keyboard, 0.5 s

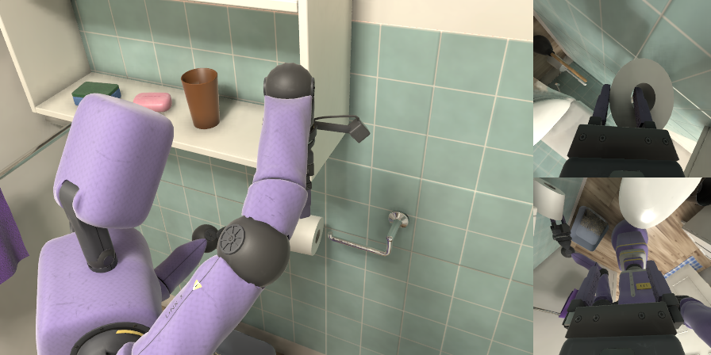R 7 503 619, 0 100 0, 31 0 -95, 68. L -37 886 919, 88 38 30, 19 -84 51, 33. Camera 1542, -4 60 80, 100 7 0

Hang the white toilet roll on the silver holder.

L> d27 f1 w8 e2 x33
